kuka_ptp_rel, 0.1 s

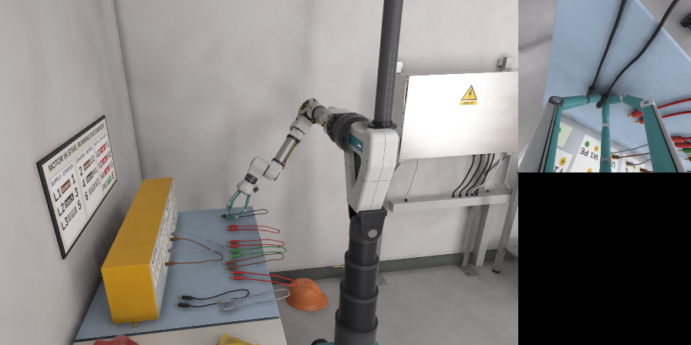R joints 1 92 -50 114 22 -19 -27, 475 -484 869, 55 9 -83, -16 99 0, 7, tips 0 -15 198, 6 6 197, -5 6 197. Torso joints 463. Base. Camera 477 1030 1675, -10 -93 -36, -99 11 -3

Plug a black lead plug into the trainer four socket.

PTP_REL {A1 -0.45, A2 0.41, A3 3.80, A4 1.76, A5 6.51, A6 -3.22, A7 -4.63}
GRIP(0.0)
